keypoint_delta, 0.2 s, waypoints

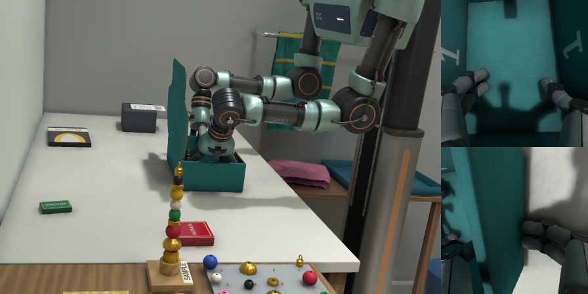R -15 458 1514, 5 90 -44, -22 44 87, 16, tips 0 -16 126, 12 18 129, -12 17 128. L 15 447 1360, -12 85 51, 99 6 13, 75, tips 0 47 146, 12 -46 146, -12 -45 146. Base. Camera 1270, 3 27 96, 99 -11 0

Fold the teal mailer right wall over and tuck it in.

R500500501503496490498507512t500494502i500505501m500508502 L503505500503503498495500498t500503500i500500500m500499500 B500500500
